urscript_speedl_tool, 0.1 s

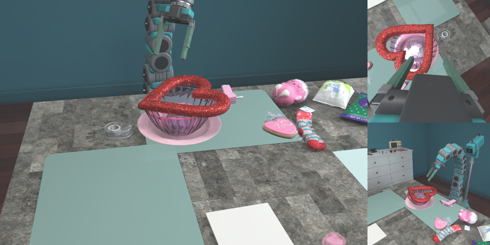R -39 433 1163, -22 83 -51, -91 1 41, 80. Camera 1393, 0 50 87, 100 -1 0

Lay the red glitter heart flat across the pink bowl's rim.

speedl(in_tool([0.000, 0.000, 0.000, 0.00, 0.00, 0.00]), a=5)
rq_move(1)
